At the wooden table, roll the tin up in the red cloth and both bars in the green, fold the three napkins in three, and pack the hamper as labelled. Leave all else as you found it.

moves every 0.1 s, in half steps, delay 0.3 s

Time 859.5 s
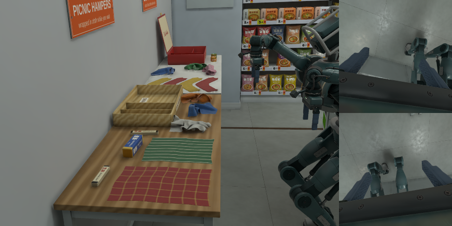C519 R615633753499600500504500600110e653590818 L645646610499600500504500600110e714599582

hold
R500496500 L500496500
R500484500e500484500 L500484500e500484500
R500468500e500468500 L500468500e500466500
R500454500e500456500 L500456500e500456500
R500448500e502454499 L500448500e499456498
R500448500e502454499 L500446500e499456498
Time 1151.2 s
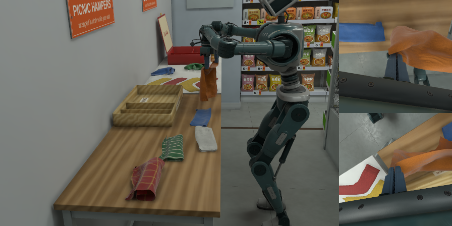C519 R567616805500600500463500407002e594575875 L551616764500600500536500593002e567576692

R529494508500476500500 L564496500500476500500
R534500504500480500500 L561500500502480499500
R538508500 L556506497502488499500
R539512497499496498500 L548510496500494500500
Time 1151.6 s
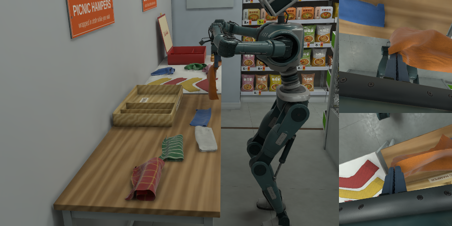C519 R573614808500600500482500402002e596575878 L565614764500600500518500598002e567574691

R533512497499498498500 L535512496
R524508499 L524510499
R513504497 L513506497
R504502499
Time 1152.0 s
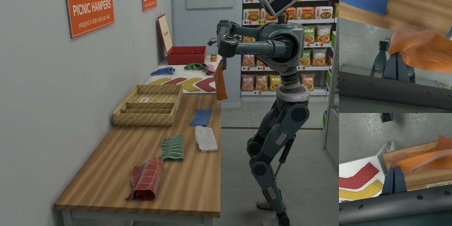C519 R580616807500600500487500401002e598576880 L575616764500600500512500599002e567575690

hold
hold
hold
hold
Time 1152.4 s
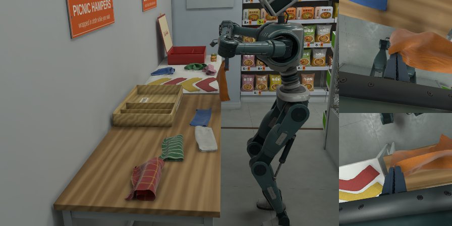C519 R582617807500600500487500401002e598576880 L576617763500600500512500599002e567575690

hold
hold
hold
hold
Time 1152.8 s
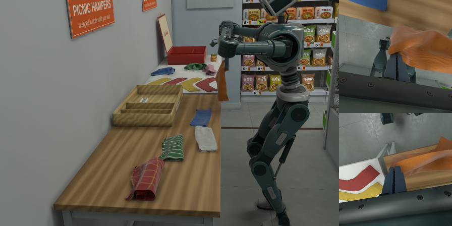C519 R582617807500600500487500401002e598577880 L576617763500600500512500599002e567575690

hold
hold
hold
hold
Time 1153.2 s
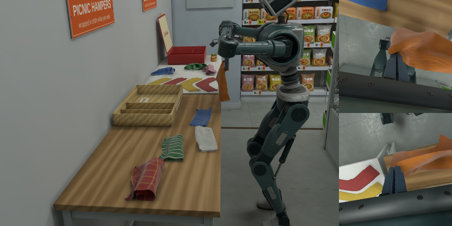C519 R582617807500600500487500401002e598576880 L576617763500600500512500599002e567575690

hold
hold
hold
hold
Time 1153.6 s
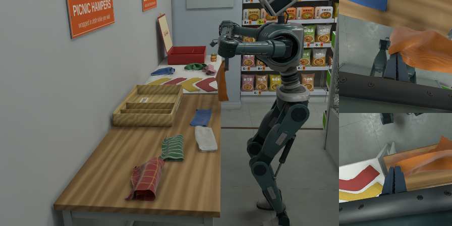C519 R582617807500600500487500401002e598576880 L576617763500600500512500599002e567575690

hold
hold
hold
hold
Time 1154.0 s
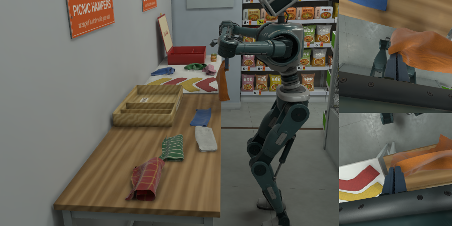C519 R582617807500600500487500401002e598576880 L576617763500600500512500599002e567575690

hold
hold
hold
R507508499 L507506499
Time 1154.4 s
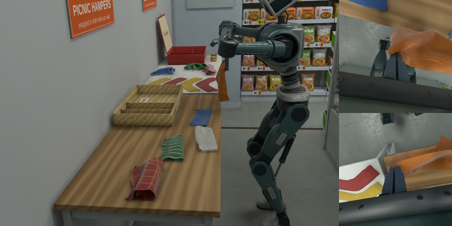C519 R582617807500600500487500401002e598576880 L576617763500600500512500599002e567575690

R517516499 L516516498
R524528499 L522528495
R523536500 L523538494
R517544499 L518544496
R508548501 L509546498
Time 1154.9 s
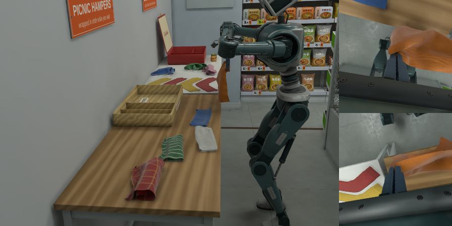C519 R586621807500600500487500401002e599578880 L580621763500600500512500599002e567577690

R500548500 L502548499
R496548501 L496548501
R488546501 L487548503
R480544503 L480544503
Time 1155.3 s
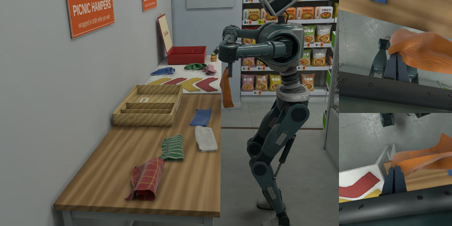C519 R587629807500600500487500401002e599583881 L581629762500600500512500599002e567582689

R470538504 L471538502
R464534503e499510498 L465534504
R462530504 L461530505
R459528507 L460528504e500506497
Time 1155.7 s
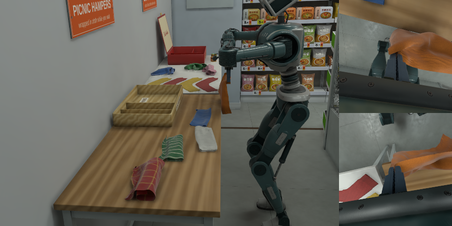C519 R583639808500600500487500401002e600588881 L577639763500600500512500599002e568587689

R458526505 L458526505
R458526505 L458526505
R458526505 L459528507
R458526505 L458526505500500500500
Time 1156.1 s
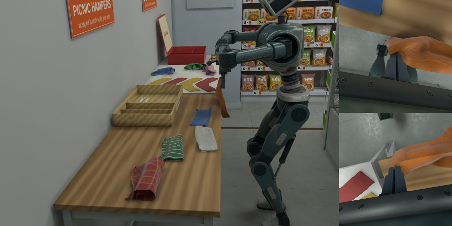C519 R575645809501600500487500401002e599591880 L569645764500600500512500599002e568589689

R458526505500500500500 L458524505
R458526505 L458524505500500497500
R458524505500500497500 L458524505
R458522505499500496500 L458522505500500497500
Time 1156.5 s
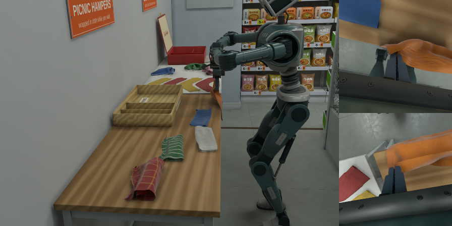C519 R566650810501600500487500401002e598593879 L560650765500600499512501599002e567592691

R457522506499500496500 L458522505500500497500
R455520505 L457522506499500496500
R455520505500500497500 L457520506499500496500
R455520505499500496500e484502477 L457520506499500496500
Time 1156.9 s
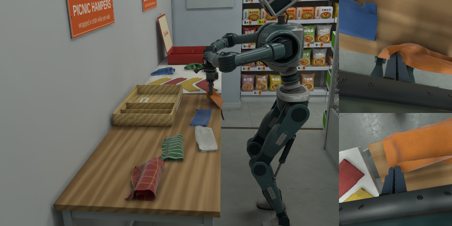C519 R557655811504600500487500401002e595595875 L551655766503600499512500599002e567594693

R457520506499500496500e484502477 L455520505499498496500
R457520506499500496500e487506477 L455520505499500496500
R457520506499500496500e483508472 L455520505499500496500
R455518505499500496500 L457518506500500497500
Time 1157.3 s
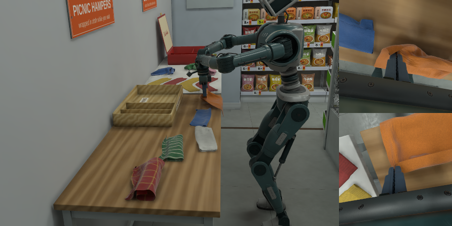C519 R548660812507600500487500401002e592596871 L542660767507600499512500599002e566596699

R455518505499500496500 L457518506500500497500
R455516505499500496500 L454514506499500496500
R459514507500500497500 L458514505499500496500
R464512506500500497500 L465512504499500496500
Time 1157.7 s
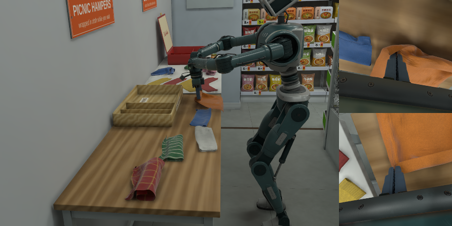C519 R539664813511599499487500401002e588598864 L533664768510599499512500599002e566598705

R472510504 L474508503
R481506502 L480504503
R490502500500500500500 L488504501500498500500
hold
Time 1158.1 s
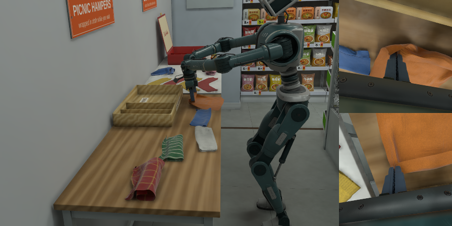C519 R531666815514599499487500401002e585599857 L526666769514599498512500599002e565599713

L500500500
R500500500
hold
hold
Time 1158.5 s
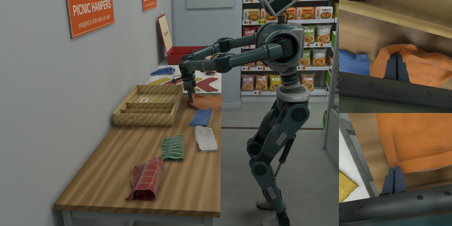C519 R530667814514599499487501401002e585600856 L524667769514599498511500599002e565600715

hold
R498500501
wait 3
R508496497 L506496498501502502500
R516492495500502503500 L511492494501504502500e500488477
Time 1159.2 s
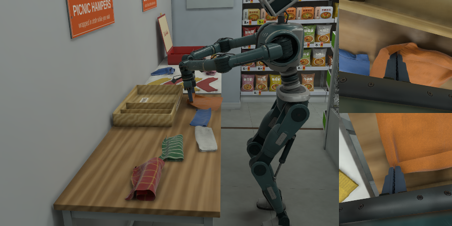C519 R530667815514599499487500401002e585600856 L524667769514599498511500599002e565600715

R524486491501504504500 L514488492501504504500
R528486490502506506500 L519486492502506506500
R531488488502506506500 L521490491502506506500
R533492487502508506500 L521492488502508506500
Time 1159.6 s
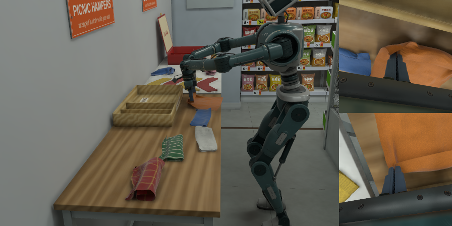C519 R533665813511599499485501401002e586599859 L526665768511599498514500599002e565598711

R533498487502508506500 L521498488501508507500
R533506487501508507500 L521504488501508507500
R534510486499506506500e509498518 L523508490502506506500
R533512487499506506500e510502515 L521512488502506506500
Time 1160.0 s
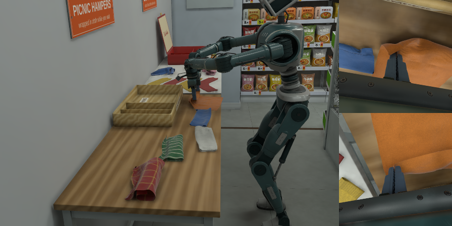C519 R539663811507600500480501402002e589598864 L530663766507600499519500598002e566597704

R530514486501506504500e509506511 L521514491501506504500
R530518489501506504500 L520518489501506504500
R527524492502506503500 L519524492500506503500
R524528491501504502500 L518528491500504503500
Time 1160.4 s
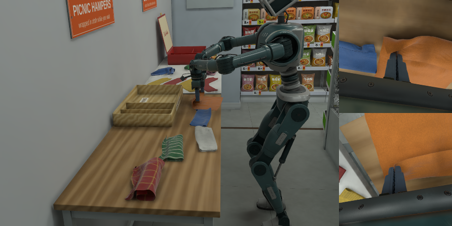C519 R546666808502600500476500403002e591599867 L535666764502600500523500597002e567598698

R520528489500502500500 L516528495
R515524493500502500500 L512524496500502500500
R512518496 L509518495
R508512497 L506512495500502500500
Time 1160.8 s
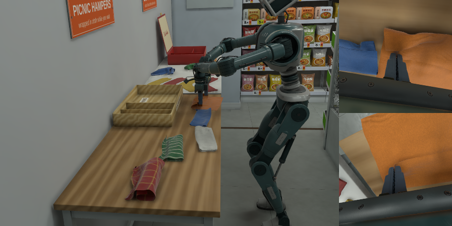C519 R551671806500600501473501404002e592602868 L538671762500600500526500596002e568600695

R503506498 L503506498
hold
hold
hold
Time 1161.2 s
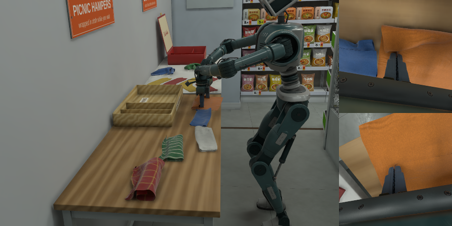C519 R552674805501600501472501404002e592604868 L540674761500600500528500596002e568602694

R500504500 L500504500
R500506500 L500506500
R500506500 L500506500
hold
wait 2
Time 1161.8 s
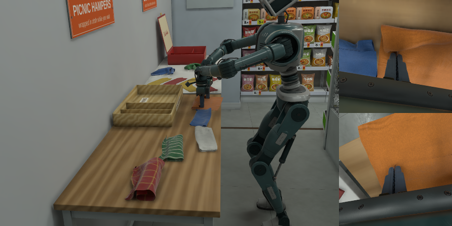C519 R552675805501600501472501404002e592604867 L540675761500600500528500596002e569602695

hold
R500502500 L500502500
hold
R500504500 L500504500
R501504502 L501504502
R502504506 L504504505500498500500
R503504510500498500500 L509502508500496500500
R504502515500494500500 L514502512500494500500
R507502515500494500500 L517504512500494500500
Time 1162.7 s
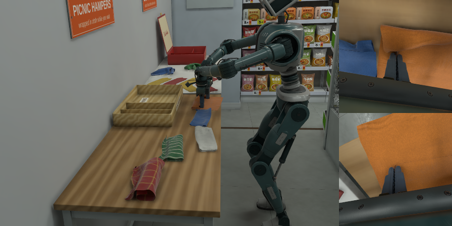C519 R553675805500600501472501404002e593604868 L540675761500600500527500596002e568602695

R507504515500494500500 L516502510502494499500
R506502513500494500500 L516502510500494497500
R507502512500494500500 L517504509499494498500
R507502509500494500500 L519502508500494500500
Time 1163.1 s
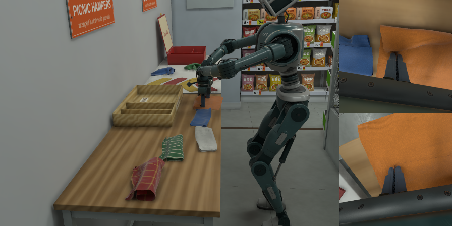C519 R553675808500600500475500403002e594604870 L542675764499600500523500597002e568603696

R507502509500492500500 L519502505500494500500
R508502507 L517502505500494500500
R508502507500494500500 L517502505500494500500
L514502504
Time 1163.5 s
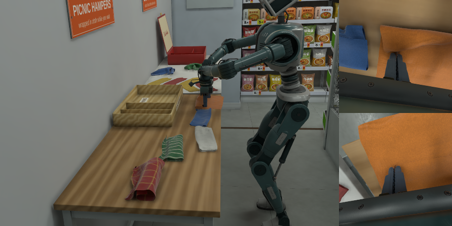C519 R555675810500600500481500402002e595603872 L546675765500600500519500598002e569604696

R504504505502496499500 L510502503499496498500
L506502501
hold
hold
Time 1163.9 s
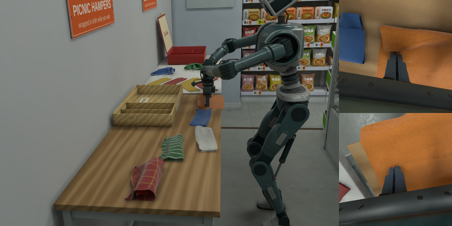C519 R556675811500600500483500401002e596603873 L549675766500600500516500599002e569604696

hold
R501502504500500500532 L499502498500500500532
R502502506 L499502496
R501502507 L499502493
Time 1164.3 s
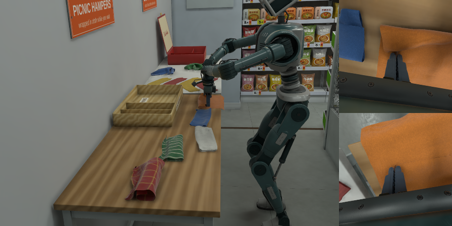C519 R556675812500600501484501401002e596603873 L549675766500600500515500599004e569604696

R501502507 L498502491
R500502510 L497502490
R500502510 L499502488
R500502510 L499502488
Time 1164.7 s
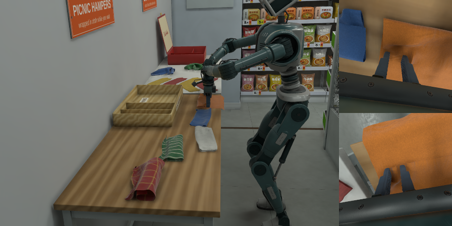C519 R557675813500600501484501401030e597603874 L549675765500600500515500599033e569604695

R501502507 L498502491
R501502507 L498502494
L499502496
L499502496
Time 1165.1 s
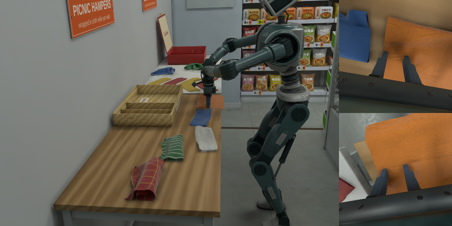C519 R557675815500600501484501401033e598603876 L549675763500600500515500599034e569604693

hold
hold
hold
R500482503499502498516 L499484498500502500516
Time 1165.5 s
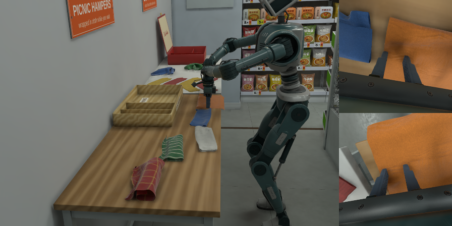C519 R557675815500600501484501401033e598603876 L549675763500600500515500599034e570604693

R500464503498506501500 L500466497501506502500
R504454502499516506500 L503454498502516506500
R511456501499524508500 L510456497502526509500
R516466500499528511500 L515466496501530512500
R516478500500532513500 L516478495500532513500
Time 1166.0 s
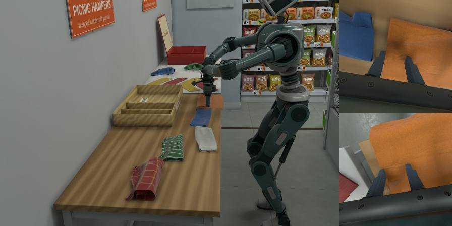C519 R557671816499600500481500402049e599600878 L549671762499600500518500598050e569601691

R516488500501532514500 L518488494498532514500
R517492499500532516500 L518492494498530517500
R517494499497530515500 L519494495498530517500e501486492
R517494499496530514500 L519494498497530515500
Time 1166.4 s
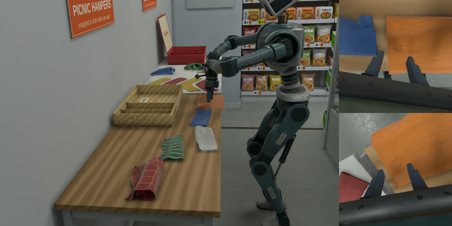C519 R560664816491600501461497408049e602599881 L552664761491600502539502592050e570598687

R518494501496530514500 L518494496495530517500
R517494499495530517500 L519494495495530517500
R517496499495530517500 L519496495494530515500
R518496501492530516500 L519496495492530516500
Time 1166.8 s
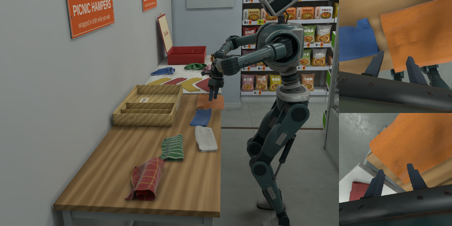C519 R564663816480598502442490419049e605600884 L556663760479598503558510581050e570596685

R517498499492528516500 L519498495492528516500
R517500499492528516500 L519498495492528516500
R517500499491528517500 L518500496492528519500
R518502501491528517500e514514504 L518502496491528520500
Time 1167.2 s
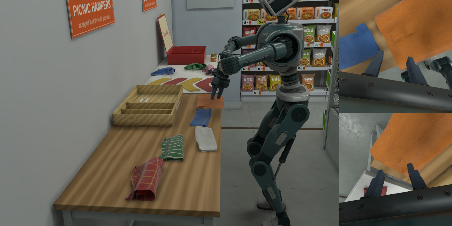C519 R567662816468595503428478434049e608603886 L560662759468595504572521566050e570595684

R520504499489528519500e512516503 L520504497489526519500
R520506499491526520500 L520504497489526519500
R518508501491526520500 L519508498489524521500e492502522
R518510501489524521500 L519510498489524521500
